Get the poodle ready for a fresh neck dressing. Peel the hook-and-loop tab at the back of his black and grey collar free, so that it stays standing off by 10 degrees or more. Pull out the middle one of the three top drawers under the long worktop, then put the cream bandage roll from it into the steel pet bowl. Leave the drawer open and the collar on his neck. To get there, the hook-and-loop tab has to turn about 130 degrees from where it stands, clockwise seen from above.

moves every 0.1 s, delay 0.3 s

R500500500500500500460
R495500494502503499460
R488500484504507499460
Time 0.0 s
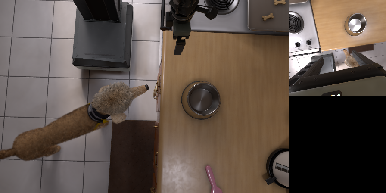C584 R528679321506600495502495400110e504613340

R478500472508511498460
R468499461511516496460
R462497456512518495460
R459496455512519494460
R458494457512519494460
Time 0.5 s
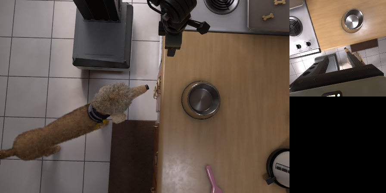C584 R519679310509599504487505401070e496613326

R456493459511518493468
R455492461510517493500
R454491462510517493500
R453490464509516492500
R451489466508515492500
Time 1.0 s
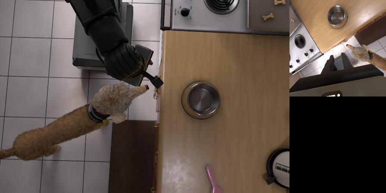C584 R496676288526595520458529414000e468613297

R450488468508515492500
R449487470508515491500
R448486471507514491500
R446486474506513491500
R446485476505513491500
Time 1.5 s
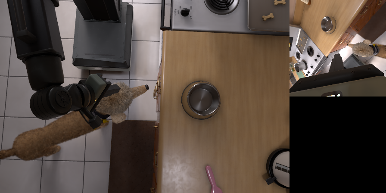C584 R470670270547585524442550435000e435613279

R446485479505513491500
R444484481504513491500
R443484483503512491500
R443484485503511491500
R443483488503511491500
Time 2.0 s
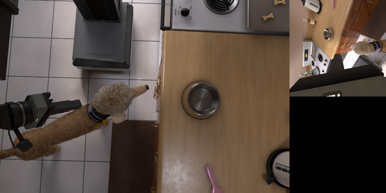C584 R441662258566573518439566455000e400613271

R442483490502511491500
R441482493502511491500
R448485496501509492500
R461488498500507494500
R477493499500504496500
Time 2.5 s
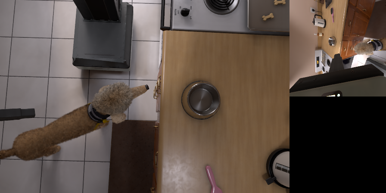C584 R410653252580560506444578471000e365613271

R491497500
hold
hold
hold
hold
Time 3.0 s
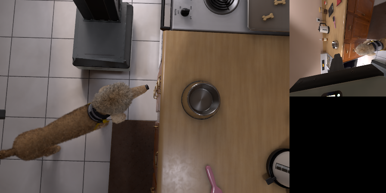C584 R399649251584555500447581475000e353613274

R500501500
R500503500e500503499
R500507500e500507499
R500511500e500511499
R500514500e500513500
R500517500e500516500
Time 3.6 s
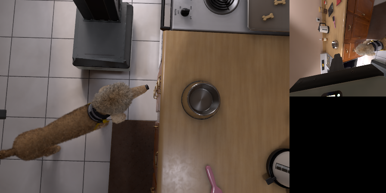C584 R399651251584555501447581475000e353614274

R500520500e500520500
R500523500e501522500
R500526500e501523500
R500528500e502523500
R500528500e502523500
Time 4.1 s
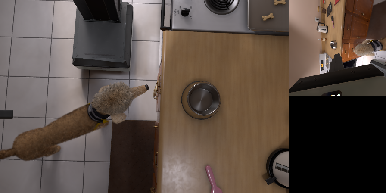C584 R399660251584555501447581475000e353623274

R500527500e501523500
R500526500e501523500
R500526500e501523500
R500526500e501523500
R500525500e500523500
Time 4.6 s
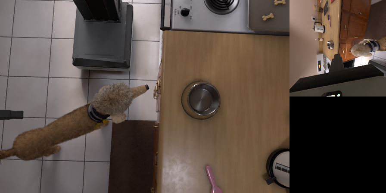C584 R399674251583556501446580475000e353636274

R500525500e500523500
R500525500e500523500
R500526500e500523500
R500526500e500523500
R500526500e501523500
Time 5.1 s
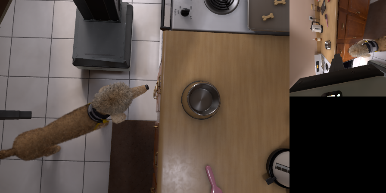C584 R399686251583556501446580475000e353648274

R500526500e501523500
R500525500e500523500
R500525500e500523500
R499526500e500523500
R499526500e500523500
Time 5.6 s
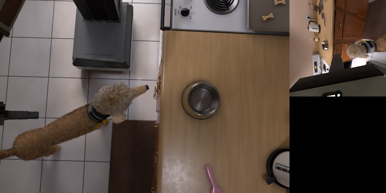C584 R399699251583556501446580475000e354661274

R500526500e501523500
R500526500e501523500
R500526500e501522500
R500526500e500523500
R500525500e500523500
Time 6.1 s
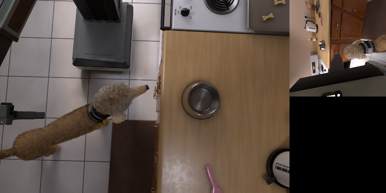C584 R399711251583556501446580475000e353673274

R500524500e500523500
R500525500e500523500
R500526501e501523500
R500526501e501523500
R500525500e500523500
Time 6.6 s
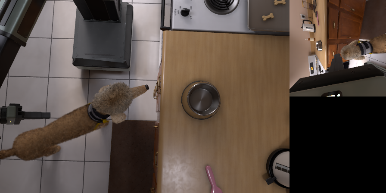C584 R399724251583556501446580475000e353686274

R500525500e500523499
R500525500e500523500
R500525500e500523500
R500525500e500523500
R500523500e499523500
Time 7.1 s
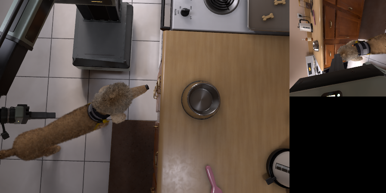C584 R399736251583556501446580475000e353698274

R500520500e498523500
R500516500e498519500
R500512500e500513500
R500508500e500507500
R500505500
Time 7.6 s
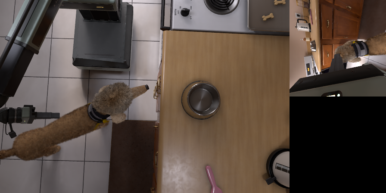C584 R399747251584555500447581475000e353710274

hold
hold
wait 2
R500503500e500504500
R500507500e500508500
R500512500e500512500
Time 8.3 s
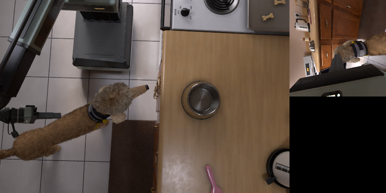C584 R399749251583555501447581475000e353712274

R500516500e500516500
R500521500e500520500
R500524500e501523500
R500528500e502523500
R500529500e503523500
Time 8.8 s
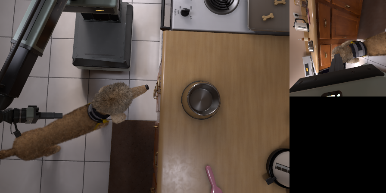C584 R399756251584555501447581475000e353720274

R500528500e502523500
R500527500e501523500
R500526500e500523500
R500525500e500523500
R499524500e500523500
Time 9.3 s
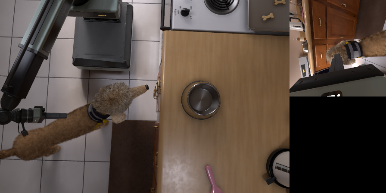C584 R399770251583556501446580475000e354732274

R499525500e500523500
R500525500e500523500
R500525500e501523500
R500525500e501523500
R500525500e501523500
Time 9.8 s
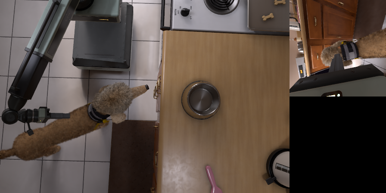C584 R399782251583556501446580475000e353745274

R500527501e501523500
R500527501e501523500
R500526500e501523500
R500526499e500523499
R500525500e500523500
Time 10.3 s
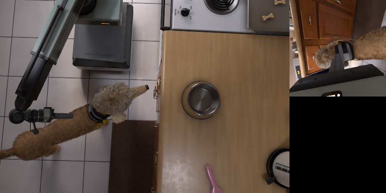C584 R399795251583556501445580475000e354757274

R500525500e500523500
R500525500e500523500
R500526500e500523500
R500526500e500523500
R500525500e500523500
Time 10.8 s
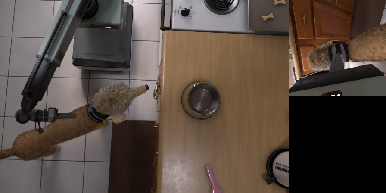C584 R399807251583556501446580475000e353770274

R500523500e499523500
R500519500e498523500
R500515500e498518500
R500509500e499510500
R500504501
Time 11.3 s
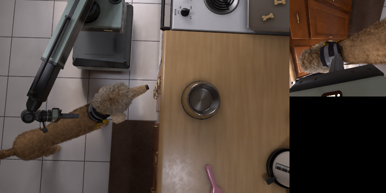C584 R399819251583555500447581475000e353782274

hold
R500500500
hold
hold
R513495500500499497500
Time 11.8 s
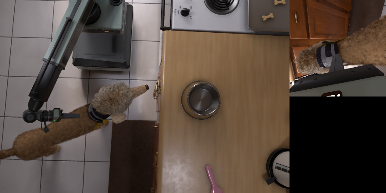C584 R399822251584555501447581475000e353785274

R527491500500498495500
R534491501500498495500
R533493503500498496500
R525497503
R516501503500499500500
R507502502
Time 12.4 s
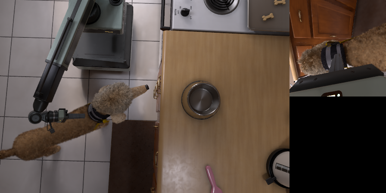C584 R411818252586550503452584473000e362785273

R502500501500500501500
hold
hold
hold
hold
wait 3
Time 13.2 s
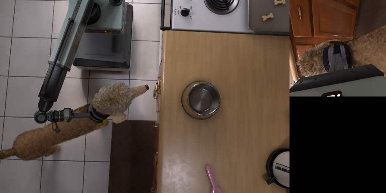C584 R416819252586550504453584473000e366785273

R501500501
R502500502
R503501502500500501500
R503501501
R503502501500500502500
R502502501
R503502501500500501500
R500500500
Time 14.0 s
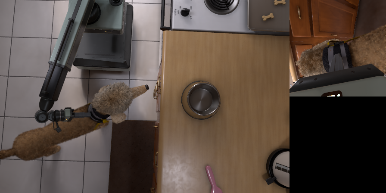C584 R417820253586551504451583473000e367785274

hold
hold
hold
hold
hold
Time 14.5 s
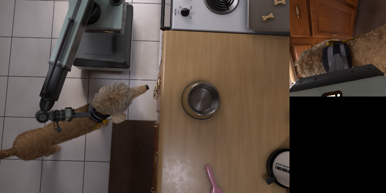C584 R417820253585552504451583473000e368785274

R500501501
R500502502500500501500
R499502504
R499501505
R499501506
R499501506
R499501507
R498501508
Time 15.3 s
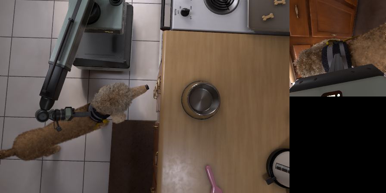C584 R416820254585553503450582473000e368785276

R498501509500499501500
R498502510
R498502510501499501500
R499502510
R499502510501499501500
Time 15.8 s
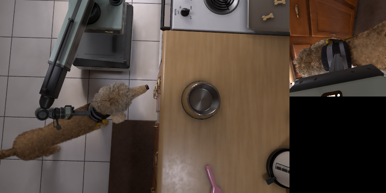C584 R416820256585553502449582473000e367785279

R499502510
R499502509501498501500
R500502509
R500502508
R500501509501499501500
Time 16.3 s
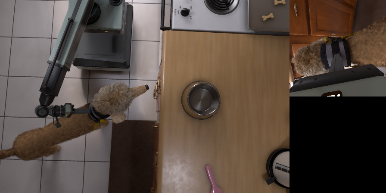C584 R415821259584554502448581473000e367785282

R501501507
R502501505
hold
hold
hold
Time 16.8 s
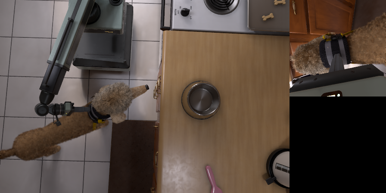C584 R415822261583555502447581473000e367785284

hold
hold
hold
hold
hold
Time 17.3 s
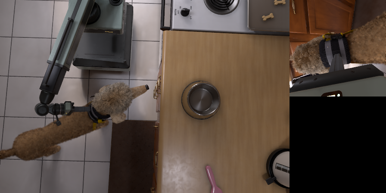C584 R415822262583555502447581473000e367785284

hold
hold
hold
hold
hold
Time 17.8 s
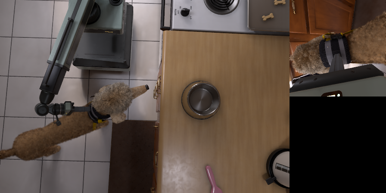C584 R415822262583555502447581473000e367785284

R500499502
R499499502
R498498502501499499500
R498497501
R498498501
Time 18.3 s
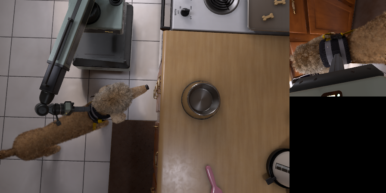C584 R414822262583555503448581473000e367785284

R498498500500500499500
R499498500
R499498500
R499499500
R499499500
